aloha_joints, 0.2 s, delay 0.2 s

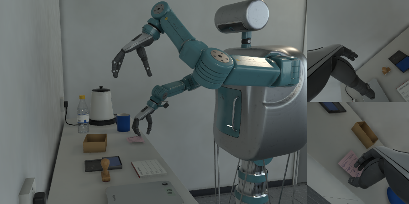R joints 7 71 -21 123 42 -57 41, 417 -353 46, -5 0 -100, 100 7 -5, 32, tips 15 24 124, 21 70 126, 4 70 125. L joints 97 19 -53 93 54 -110 55, 546 99 383, 0 0 -100, -100 0 0, 96, tips 15 12 123, 21 -106 124, 4 -106 125. Torso joints 323. Camera 719 1109 454, -23 -96 -16, -97 24 0
[1.685, 0.337, -0.921, 1.617, 0.938, -1.928, 0.957, 1.00, 0.015, 0.012, 0.123, 0.021, -0.106, 0.124, 0.004, -0.106, 0.125, 0.126, 1.241, -0.358, 2.141, 0.729, -0.994, 0.711, 0.33, 0.015, 0.024, 0.124, 0.021, 0.070, 0.126, 0.004, 0.070, 0.125, 0.323]

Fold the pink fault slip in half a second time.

[1.685, 0.337, -0.922, 1.617, 0.938, -1.928, 0.957, 1.00, 0.015, 0.012, 0.123, 0.021, -0.106, 0.124, 0.004, -0.106, 0.125, 0.169, 1.329, -0.411, 2.056, 1.033, -0.787, 0.275, 0.46, 0.015, 0.017, 0.124, 0.021, 0.076, 0.126, 0.004, 0.076, 0.125, 0.322]
